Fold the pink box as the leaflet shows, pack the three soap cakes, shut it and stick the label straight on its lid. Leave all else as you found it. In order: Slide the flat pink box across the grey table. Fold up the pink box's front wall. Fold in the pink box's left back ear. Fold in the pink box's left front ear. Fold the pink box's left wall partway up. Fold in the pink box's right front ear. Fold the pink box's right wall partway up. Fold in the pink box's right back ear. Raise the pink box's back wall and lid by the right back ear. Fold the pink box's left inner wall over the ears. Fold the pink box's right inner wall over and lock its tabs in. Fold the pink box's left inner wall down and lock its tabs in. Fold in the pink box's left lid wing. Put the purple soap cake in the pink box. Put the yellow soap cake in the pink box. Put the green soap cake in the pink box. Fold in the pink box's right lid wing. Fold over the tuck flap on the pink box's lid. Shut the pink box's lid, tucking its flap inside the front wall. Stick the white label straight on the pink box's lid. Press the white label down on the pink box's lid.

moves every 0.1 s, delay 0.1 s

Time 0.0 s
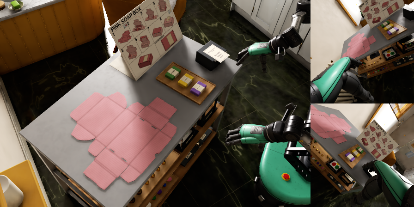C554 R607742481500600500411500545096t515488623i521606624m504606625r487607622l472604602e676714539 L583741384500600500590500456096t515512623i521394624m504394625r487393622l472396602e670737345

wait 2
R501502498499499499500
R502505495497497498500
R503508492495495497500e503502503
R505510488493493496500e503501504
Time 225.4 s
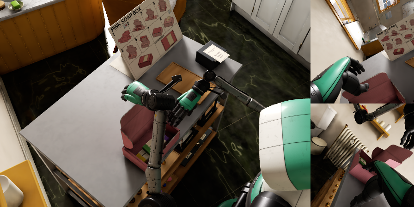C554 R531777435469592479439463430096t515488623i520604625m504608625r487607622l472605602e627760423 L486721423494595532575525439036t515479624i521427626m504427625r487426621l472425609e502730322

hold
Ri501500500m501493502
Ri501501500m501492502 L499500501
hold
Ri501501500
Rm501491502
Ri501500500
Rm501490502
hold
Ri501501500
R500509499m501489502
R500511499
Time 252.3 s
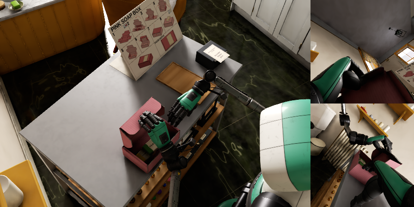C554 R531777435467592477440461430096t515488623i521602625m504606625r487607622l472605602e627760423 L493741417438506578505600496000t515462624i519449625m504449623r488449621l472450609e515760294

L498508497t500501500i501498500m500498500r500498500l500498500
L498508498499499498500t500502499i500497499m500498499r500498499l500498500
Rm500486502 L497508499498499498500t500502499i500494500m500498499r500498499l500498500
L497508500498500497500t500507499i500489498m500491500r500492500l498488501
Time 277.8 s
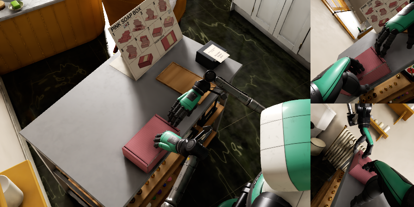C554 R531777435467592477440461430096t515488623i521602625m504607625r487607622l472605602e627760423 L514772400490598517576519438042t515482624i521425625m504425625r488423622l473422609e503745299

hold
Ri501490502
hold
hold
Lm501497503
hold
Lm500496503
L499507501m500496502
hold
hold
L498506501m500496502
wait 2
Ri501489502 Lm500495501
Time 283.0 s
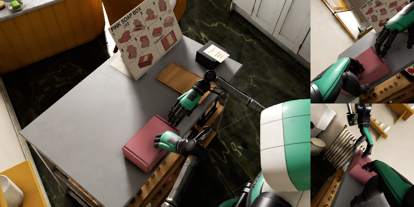C554 R531777435467592478440461430096t515488623i521602626m504606625r487607622l472605602e627760423 L514772400490598517576519438042t515482624i521425625m504424625r488423622l473422609e503746299

Ri500490502 Lm499496502
hold
hold
Ri500491502
hold
Ri500490502
Lm500497502
hold
hold
Ri500489502
hold
Lm501497502
Rm502487502
hold
hold
hold
hold
Lm500496502
Rm502488502
Lm499496502
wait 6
Lm500497501
hold
Ri501489502
hold
L498507501
Ri500488503m501489502
Ri500489502
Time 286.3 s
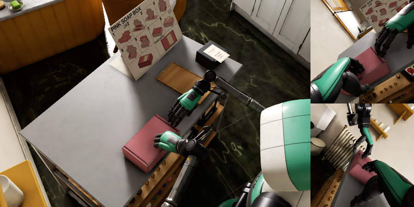C554 R531777435467592477440461430096t515488623i521602625m504606625r487607622l472605602e627760423 L514772400490598517576519438043t515482624i521425625m504424625r488423622l473422609e503746299

Ri500489503 Lm500497502
hold
hold
Lm501497503
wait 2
Ri501490502
L499507501
Lm500496502
hold
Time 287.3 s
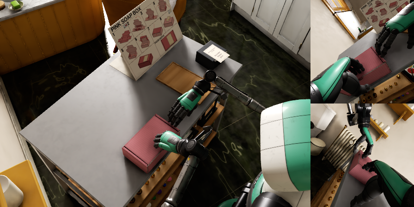C554 R531777435467592477440461430096t515488623i521603625m504607625r487607622l472605602e627760423 L514772400489598517576519438043t515482624i521425625m504424626r488423622l473422609e503746299

hold
Ri501489502
hold
Lm500497502
hold
Rm502489501
hold
Lm499497501
hold
L498506501
Rm501488502 L498506501
Lm500497502
hold
hold
Lm501497502
hold
hold
hold
hold
Rm501487503
Lm500497502
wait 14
Rt500502501i501489503m501489502r500499500l500499500
R500510500t500512502i500488502m500491501r500493500l500496503 L498504501t500506500i500494500m500491502r500494500l500494500
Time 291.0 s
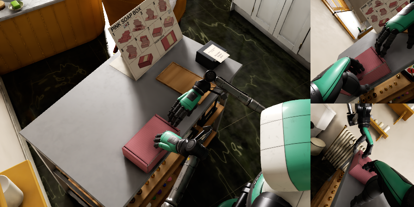C554 R531777435467592478440461430096t515488623i521602625m504606625r487607622l472605602e627760423 L514772400490598517576519438043t515482624i521425625m504424625r488423622l473422609e503746299

R501506501502500495500t500517502i500485501m500487500r500488500l500492504 L498501501t500512500i500488500m499483501r500489500l500488500
R503498503502499496500i500487500m500488500r500488500l500493504 L498496501t500516500i500484500m499475500r500484500l500485498
R505490506501500498500t500509499i501486500m500488500r500488500 L498491501500501499500t500518500i500483500m500471498r500483500l500486496
R510483510500504502500t500509499i500489500m500489500r500488500l500494503 L496487499500504500500t500518499i500483499m500482498r500484500l500488494
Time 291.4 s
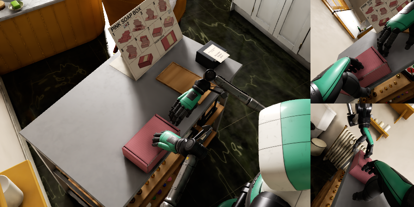C554 R532775436469592477439462431072t515505625i521589625m504595625r487593622l472597606e627759424 L513770400491598516576517437078t515498625i521408626m503400626r488408622l472406608e502745300

R517480514499510506500t500511499i500488500m500488500r500488500l500491503 L491488495500509501500t500515498i500487498m501492499r500486499l500490495
R525482520499518511500t500514500i500487500m500488500r500488500l500489502 L483491491501515502500i500492498m501500500l499493496
R532485525498525515500t500505500i500489500m500488500r500488500l500490501 L476493489501521502500i500496499
R536486528498528517500t500503500i500495500m500488500r500495500l500488500 L473494487501524502500m500502501e488478457
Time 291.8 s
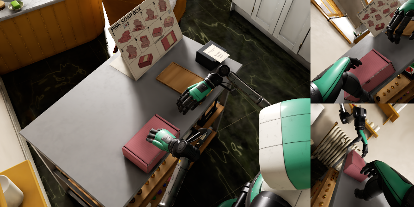C554 R540768443454587483432453444048t515517624i521577625m504583625r487580622l472586609e636761421 L508766398492598519564520426096t515512623i521395624m504392625r488394621l473398604e500742293

R537486529498529518500t500502500i500497500m500495500r500495500l500495500 L471494487501525502500e490475459
R537487529498530518500t500502500i500499500m500495500l500495500 L471494487501525502500
R537488530497530518500t500503500l500497500 L471494487502525502500
R537492533497528517500i500498500m500498500 L472495488502524502500
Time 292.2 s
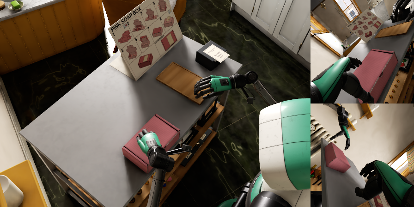C554 R554761456430571506430433476039t515519624i521573625m504574625r487574622l472578609e652768403 L496763393495597522532522408096t515512623i521394624m504394626r488394621l472399604e495732277

R537497537498526516500t500509498i500495499m500497499 L473497488502524502500
R539505543499523514500t500501500i500499500m500499500 L477501489501524503500
R541512548498521512500i500502500m500501500e495504487 L480504490501523503500
R541515551498519511500m500501500e494502497 L482505491501523502500
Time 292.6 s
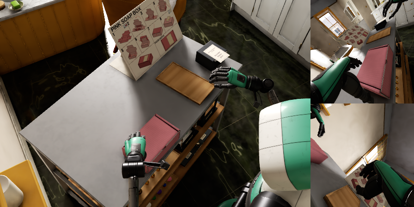C554 R573760476423553534444417504033t515523624i521571625m504572625r487573622l472575609e651773386 L485762387500597526493526404096t515512623i521394624m504394626r488394621l472399604e494725269

R541516552499519511500m500501500e494501504 L483505491502524502500
R540516552499519511500e491501508 L483505491502524502500
R540516552498519511500e485502512 L483505491501523502500
R537515550498518510500e478502516 L484504492501522503500
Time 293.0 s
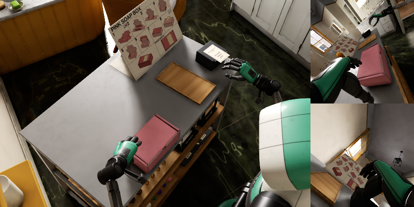C554 R588765496426543551459410517036t515521624i521573625m504573625r487573622l472575609e649773388 L478764384506596527464527411096t515512623i521394624m504394626r488394621l472399604e494727272

R530516546499516509500e477501519 L486504493501520503500
R515514537499511506500 L491503495501514502500
R502511527499507504500 L495501497500507501500
R495507517 L497500499500503500500
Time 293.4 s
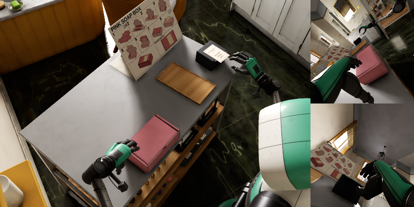C554 R598771516433536565475407525036t515521624i521573625m504573625r487573622l472575609e639773398 L473765381509596527442527423096t515512623i521394624m504394626r488394621l472399604e493728280

R493505509 L499500499500501500500
R495502504
hold
hold
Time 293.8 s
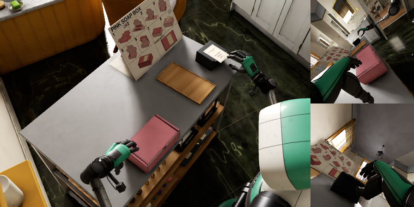C554 R597772518433536565476407526036t515521624i521573625m504573625r487573622l472575609e637772401 L473766381510596527441527424096t515512623i521394624m504394626r488394621l472399604e493728280

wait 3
R501499499 L501499499
R502498498
L501499499
hold
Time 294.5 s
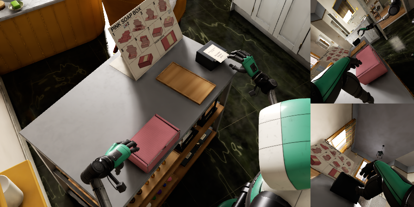C554 R597772518433536565475407526036t515521624i521573625m504573625r487573622l472575609e637773400 L473765381510596527441527424096t515512623i521394624m504394626r488394621l472398604e493728280

hold
hold
hold
hold
hold
hold
hold
hold
hold
hold
hold
hold
hold
hold
hold
hold
hold
hold
Ll500498499
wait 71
R497500503501500500500t500504500i500496500m500496500r500495500l500495500
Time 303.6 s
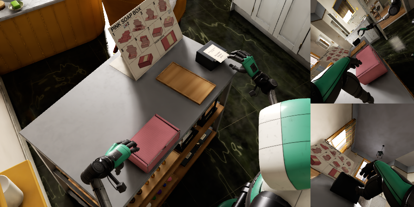C554 R597772518433536565475407526036t515521624i521573625m504573625r487573622l472575609e637773400 L473765381510596527441527424096t515513623i521394624m504394626r488394621l472396602e493728280

R493500506
R489500509501501500500t500504500i500496500m500496500r500495500l500495500
R488500510t500504500i500496500m500496500r500495500l500495500
R488500510501501500500i500496500m500496500r500495500l501495500
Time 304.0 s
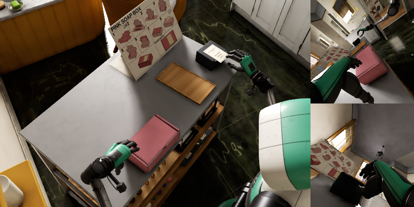C554 R594772521434535566476406525028t515525624i521568625m504569625r487568622l472570609e634772403 L473765381510596527441527424096t515513623i521394624m504394626r488394621l472396602e493728280

R489500509t500503500i500496500m500496500r500495500l501495500
R493499505t500504500i500496500m500496500r500494500l500495500
R497499502i500496500m500496500r500495500l500495500
Rt500504500i500496500m500496500r500494500l500495500
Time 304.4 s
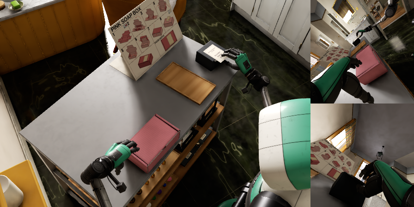C554 R590772524434534567476406524019t515529624i521564625m504564625r487561622l472564609e631771406 L473765381510596527441527424096t515513623i521394624m504394626r488394621l472396602e493728280

Rt500504500i500496500m500495500r500494500l500495500
Rt500504500i500496500m500495500r500494500l500495500
Rt499504500i500495500m500495500r500494500l500495500
Rt499504500i500495500m500495500l500495500
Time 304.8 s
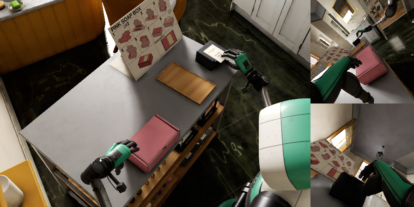C554 R590772524434534567476406524011t516533624i521559625m504559625r487555622l472558609e631771406 L473765381510596527441527424096t515513623i521394624m504394626r488394621l472396602e493728280

Rt500504500i500495500m500495500
Rt500504500i500495500m500495500r501499499
Rt500504500i500495500m500496500
Rt500505500i500499500m500500499
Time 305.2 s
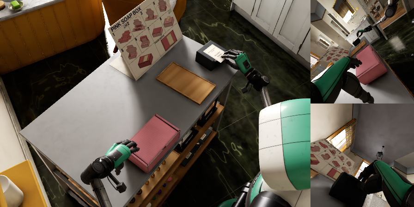C554 R590772524434534567476406524001t515538624i521554626m504553626r487552622l472553609e631771406 L473765381510596527441527424096t515513623i521394624m504394626r488394621l472396602e493728280

Rt500505498i500497498m500498498l500496500
Rt501513495i499493497m501495498
Rt502519492i499488495m501493497r500498499
Rt502520491i499488495m501493497
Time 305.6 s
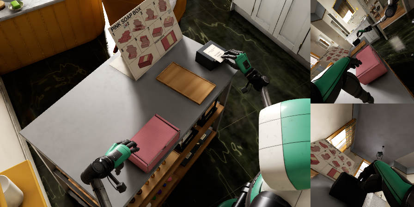C554 R590772524434534567476406524000t515539624i521553626m504553626r488552622l472550609e631771406 L473765381510596527441527424096t515513623i521394624m504394626r488394621l472396602e493728280

Rt502520492i499488495m500492497
Ri499488495r500498499
hold
R501501500m501493496
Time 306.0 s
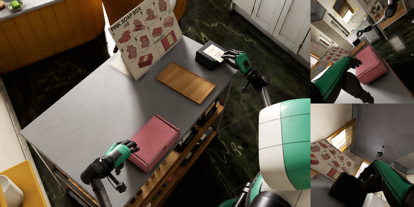C554 R590772524434534567476406524000t515541624i521552625m504553626r488552621l472549609e631771406 L473765381510596527441527424096t515513623i521394624m504394626r488394621l472396602e493728280

R501498500
R500493501499500499500
R499485502498500498500
R498476503497500498500
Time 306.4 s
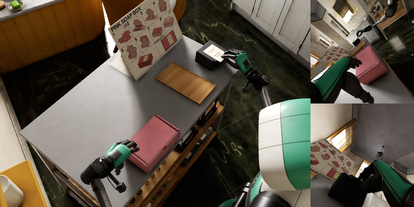C554 R589770524434535567475406525000t515541624i521552625m504552625r487552621l472549609e632770406 L473765381510596527441527424096t515513623i521394624m504394626r488394621l472396602e493728280

R497469503497500497500
R497465504496500496500e527493507
R496464504495500495500
R496463504494500494500
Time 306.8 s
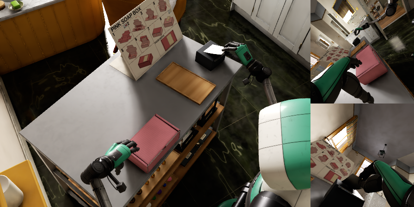C554 R588757526436542565470409530000t515542624i521552625m504552625r488550620l472549609e643768409 L473765381510596527441527424096t515513623i521394624m504394626r488394621l472396602e493728280

R496467503494500494500
R496475502495500495500
R498484501497500497500
hold
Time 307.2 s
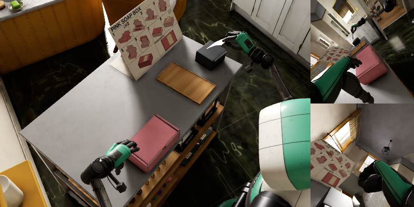C554 R587746527440552561463414536000t515542624i521552625m504552625r488550620l472549609e654761414 L473765381510596527441527424096t515513623i521394624m504394626r488394621l472396602e493728280

R500498500
hold
hold
hold
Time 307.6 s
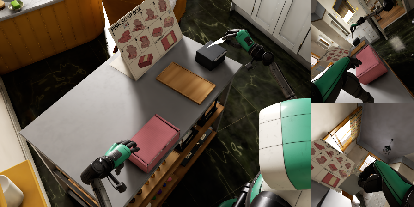C554 R586744527441553561462415537000t515542624i521552625m504552625r488550620l472549609e656759416 L473765381510596527441527424096t515513623i521394624m504394626r488394621l472396602e493728280

hold
R501500500
hold
hold
hold
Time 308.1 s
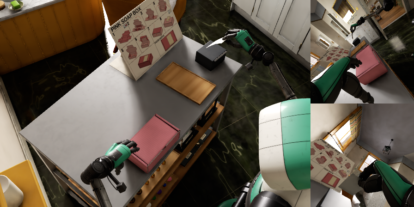C554 R587744527441553561463415537000t515542624i521552625m504552625r488550620l472549609e656759415 L473765381510596527441527424096t515513623i521394624m504394626r488394621l472396602e493728280

hold
hold
hold
hold
Rt503517493i499487495
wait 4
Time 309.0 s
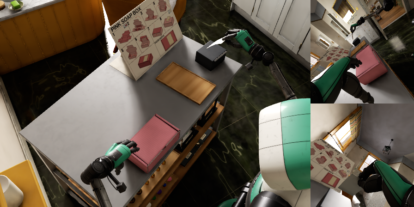C554 R587744527441553561463415537000t516542624i523552626m504552625r488550620l472549609e656759415 L473765381510596527441527424096t515513623i521394624m504394626r488394621l472396602e493728280

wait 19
Ri497487494
hold
R500499500t502516493
R496498496498499498500t502513495i498489495
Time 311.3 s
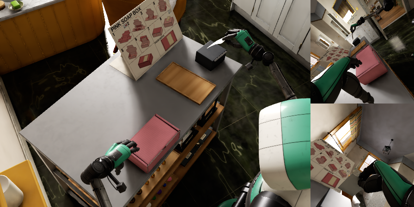C554 R587744527441553561463415537000t516542624i521552626m504552625r488550620l472549609e656759415 L473765381510596527441527424096t515513623i521394624m504394626r488394621l472396602e493728280

R489496491496498496500t502511496i499491496m500494497
R478493482493497493500t502509497m500495498r500501500e517485507
R469491474491496490500t502508497e507489509
R464489470489496488500i499492497e496492512
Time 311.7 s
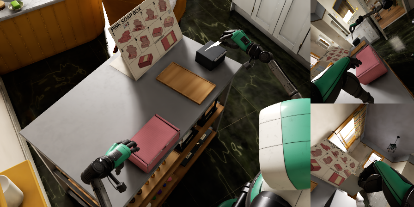C554 R580743522443562555455421542000t516541624i521552625m504552625r488550620l472549609e661755417 L473765381510596527441527424096t515513623i521394624m504394626r488394621l472396602e493728280

R462489470488496487500t502508497e490491516
R463489469488497488500m500496498r500501501e487491518
R464491467490497489500i499493497
R464494464493498492500t502508497m500497498
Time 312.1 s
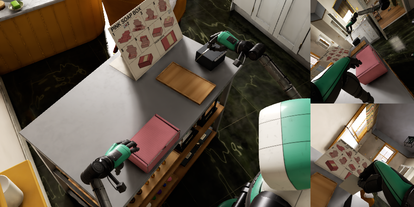C554 R564739508454579540440439551000t516541624i521552625m504551625r488552621l472549609e658751423 L473765381510596527441527424096t515513623i521394624m504394626r488394621l472396602e493728280

R464497461496499496500r500499500
R464499459498499498500
R465499459499499499500t502507498
R465499459
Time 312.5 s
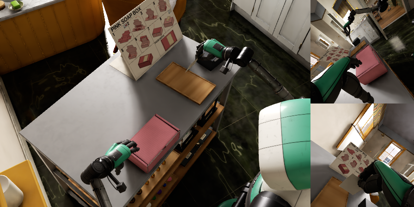C554 R547738489459584535435446553000t516541624i521552625m504552625r488551621l472549609e649753427 L473765381510596527441527424096t515513623i521394624m504394626r488394621l472396602e493728280

R465499459499500499500
R465499459
R465499459499499499500
R465500459498499499500
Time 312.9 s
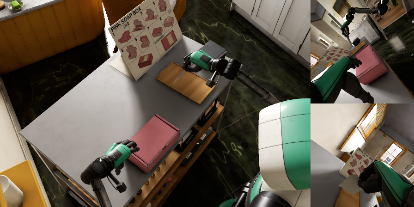C554 R534738474460585534435447554000t516540624i521552625m504552625r488551621l472549609e640756426 L473765381510596527441527424096t515513623i521394624m504394626r488394621l472396602e493728280

R466500459
R466500458
R468500457
R472502455503500503500
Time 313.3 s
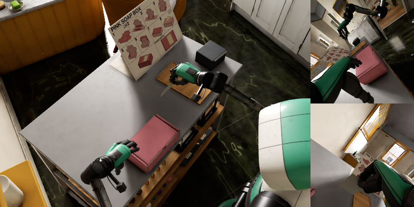C554 R517739453460586533434448554000t516540624i521552625m504552625r488551621l472549609e622760423 L473765381510596527441527424096t515513623i521394624m504394626r488394621l472396602e493728280

R477504453506500506500
R481505451507500509500
R483506450508500511500
R486508455509500512500t501507498
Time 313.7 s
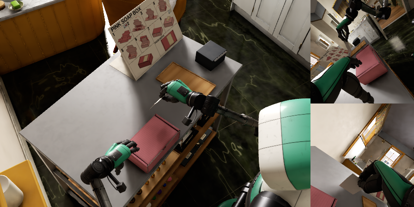C554 R508740433451577541441436549000t516540624i521552625m504552625r488551621l472549609e617767412 L473765381510596527441527424096t515513623i521394624m504394626r488394621l472396602e493728280

R490510463510500512500
R494511471511500513500e514510482
R497512476512500514500
R499512479512500514500
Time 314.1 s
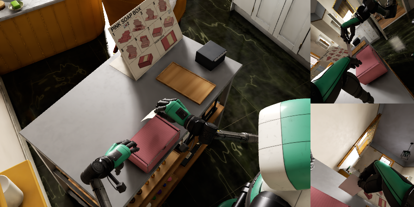C554 R504743421439561551453421539000t515540624i521552625m504552625r488551621l472549609e620771404 L473765381510596527441527424096t515513623i521394624m504394626r488394621l472396602e493728280

R500513479511500514500
R500511483509500512500
R499507488507500508500
R499503494504500505500
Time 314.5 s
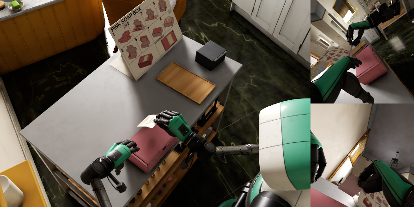C554 R504748412429539559470408525000t515540624i521552625m504552625r488551621l472549609e626774398 L473765381510596527441527424096t515513623i521394624m504394626r488394621l472396602e493728280

hold
hold
hold
hold
hold
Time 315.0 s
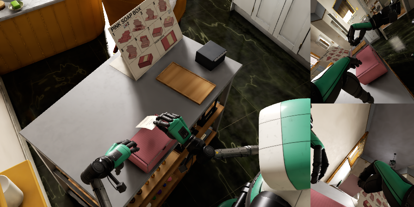C554 R504748412429537559471407524000t515540624i521552625m504552625r488551621l472549609e626774398 L473765381510596527441527424096t515513623i521394624m504394626r488394621l472396602e493728280

hold
hold
hold
hold
hold
hold
hold
Rt500507498
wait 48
Rt500508497m500498499
hold
hold
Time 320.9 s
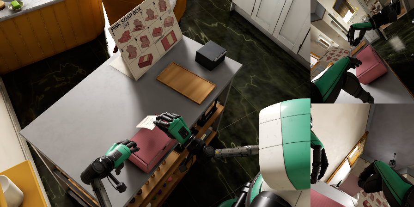C554 R504748412429537559471407524000t515541624i521552625m504552625r488551621l472549609e626774398 L473765381510596527441527424096t515513623i521394624m504394626r488394621l472396602e493728280

hold
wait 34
Rt500507498i500494498m501496499
hold
hold
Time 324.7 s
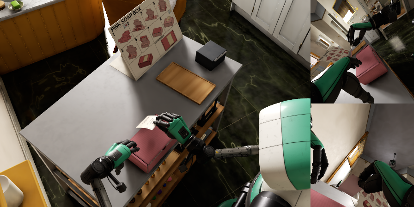C554 R504748412429537559471407524000t515540624i521552625m504552626r488551621l472549609e626774398 L473765381510596527441527424096t515513623i521394624m504394626r488394621l472396602e493728280

hold
hold
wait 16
Rt501507497m500496497
hold
